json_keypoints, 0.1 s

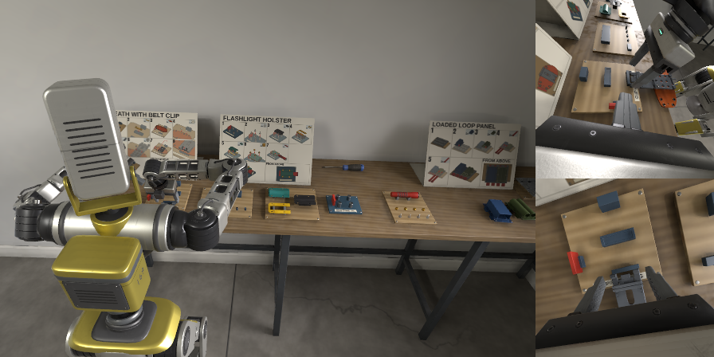R 425 7 39, 34 0 -94, -1 -100 0, 70. L 471 116 87, -15 -81 -56, -98 18 0, 0. Base. Camera -571 -392 916, 80 0 -60, 3 -100 4
{"right": {"points": [384.4, 6.9, 151.4, 425.7, 52.1, 38.7, 425.2, -38.3, 38.5]}, "left": {"points": [489.2, 214.2, 154.0, 461.3, 118.3, 86.8, 480.9, 114.7, 86.8]}, "base": [0.0, 0.0, 0.000]}

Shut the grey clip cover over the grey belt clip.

{"right": {"points": [363.3, 5.5, 162.5, 397.2, 51.4, 47.6, 397.5, -39.0, 47.2]}, "left": {"points": [489.2, 214.2, 154.0, 461.2, 118.3, 86.8, 480.9, 114.6, 86.8]}}
